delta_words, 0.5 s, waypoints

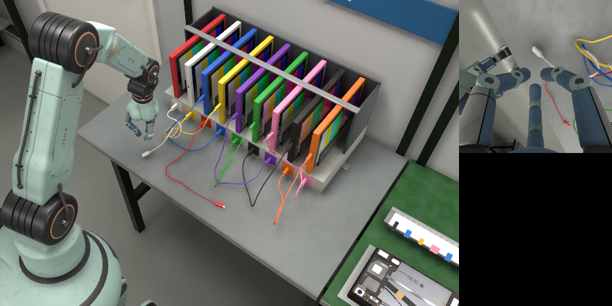R -270 1084 927, -11 99 -5, 99 11 0, 17, tips 0 -17 146, 14 9 147, -15 8 146. Base. Camera 1205, -1 79 62, 100 1 0

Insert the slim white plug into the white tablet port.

R down 26 near 2 tipaway 3 cw 8 open 1t500499500i501499500m500500500 B500500500
